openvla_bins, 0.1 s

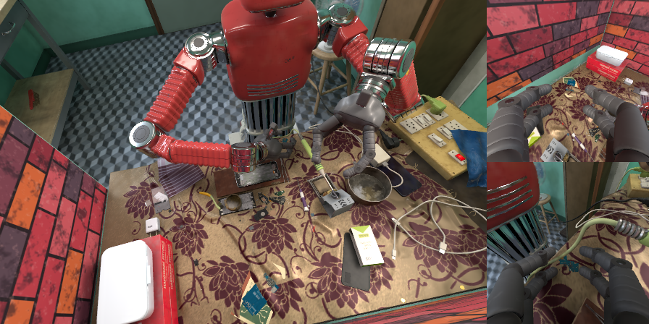R 141 -75 878, 60 -26 76, 75 51 -42, 35, tips 18 -26 146, 18 25 146, -18 26 147, -18 -25 147. L 184 6 514, -44 90 8, -82 -43 39, 50, tips 18 33 147, 18 -33 147, -18 -33 147, -18 33 147. Camera 744, -11 -53 -84

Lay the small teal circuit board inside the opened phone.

129 129 129 128 129 129 71 128 128 128 128 128 128 128 128 128 128 128 128 128 128 128 128 128 128 101 128 128 128 128 128 128 128 128 128 128 128 128
